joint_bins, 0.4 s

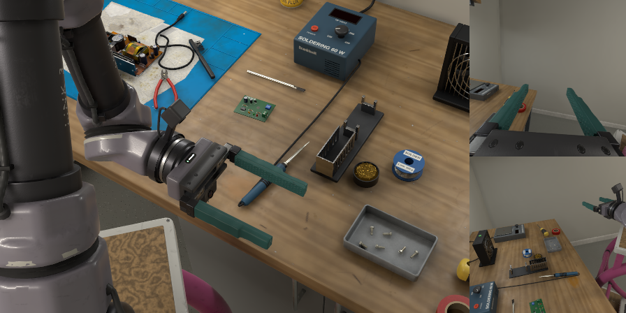R joints -78 31 0 145 -94 107 -42, 468 65 1140, 74 -67 -7, -66 -74 9, 80. Camera 383 -348 1763, 6 63 -77, 98 -19 -8

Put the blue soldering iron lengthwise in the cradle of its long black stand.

129 128 135 122 121 112 132 217
